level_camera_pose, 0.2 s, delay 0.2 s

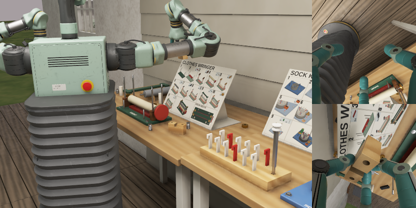R 119 247 1765, 13 94 31, -94 22 -25, 21, tips 0 -26 147, 9 11 142, -10 11 142. L -574 285 1703, 0 100 0, -34 0 94, 78, tips 0 47 147, 41 -23 147, -41 -24 147. Base. Camera 566, -1 28 96, 100 3 0
R530562691513594531406522475021t500500500i500500500m500500500 L357571676500600500466500594078t500500500i500500500m500500500 B500500500

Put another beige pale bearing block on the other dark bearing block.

R530562691513594531406522475006t500511496i500494499m500494499 L356571676500600500466500594078i501500500 B510527390
